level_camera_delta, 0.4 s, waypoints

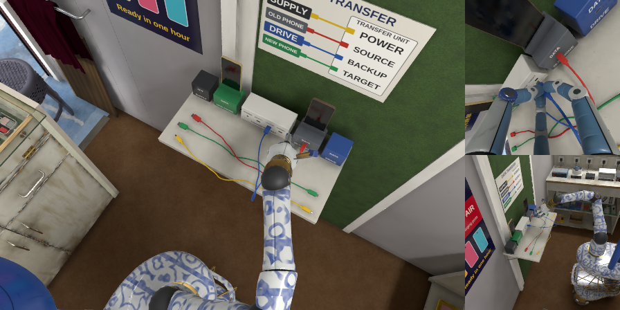R 176 989 482, 24 66 71, -21 75 -63, 4, tips 0 -6 143, 12 3 145, -12 3 145. Base. Camera 1089, 1 91 41, 100 -1 0

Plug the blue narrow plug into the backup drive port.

R607528451501523499496t500502499i488497494m514499493 B500500500
